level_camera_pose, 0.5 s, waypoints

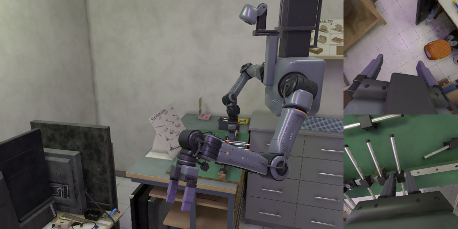R 392 700 1740, 0 100 0, 32 0 95, 29. L 9 527 779, -24 88 -41, -46 26 85, 94. Base. Camera 769, -1 28 96, 100 2 0
R598675685500600500532500595029 L502632445476588459454526585094 B500500500

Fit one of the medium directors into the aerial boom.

R598669695500600500561500579029
